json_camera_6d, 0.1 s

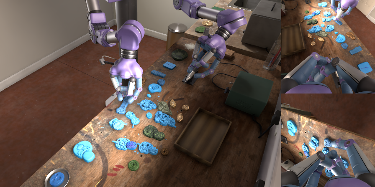R -72 27 857, -14 93 35, 88 -5 47, 0, tips 0 36 115, 30 0 179, 0 30 179, 19 0 138. L 229 -103 914, -62 77 17, -78 -61 -12, 0, tips 0 -36 116, -18 0 138, 0 -30 179, -30 0 179. Camera 660, 0 -72 -69
{"right": {"position": [-0.072, 0.027, 0.857], "rotation": [-0.457, -0.374, 0.807, 0.879, -0.051, 0.474], "gripper": 0.000, "thumb": [0.000, 0.036, 0.115], "index": [0.030, 0.000, 0.179], "middle": [0.000, 0.030, 0.179], "ring": [0.019, 0.000, 0.138]}, "left": {"position": [0.229, -0.103, 0.914], "rotation": [-0.005, 0.208, -0.978, -0.785, -0.607, -0.125], "gripper": 0.000, "thumb": [0.000, -0.036, 0.116], "index": [-0.018, 0.000, 0.138], "middle": [0.000, -0.030, 0.179], "ring": [-0.030, 0.000, 0.179]}}

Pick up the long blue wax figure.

{"right": {"position": [-0.075, 0.034, 0.863], "rotation": [-0.458, -0.372, 0.807, 0.879, -0.051, 0.475], "gripper": 0.000, "thumb": [0.000, 0.035, 0.122], "index": [0.030, 0.000, 0.178], "middle": [0.000, 0.030, 0.178], "ring": [0.025, 0.000, 0.127]}, "left": {"position": [0.230, -0.103, 0.914], "rotation": [-0.005, 0.208, -0.978, -0.785, -0.607, -0.125], "gripper": 0.000, "thumb": [0.000, -0.034, 0.121], "index": [-0.024, 0.000, 0.127], "middle": [0.000, -0.029, 0.179], "ring": [-0.029, 0.000, 0.179]}}
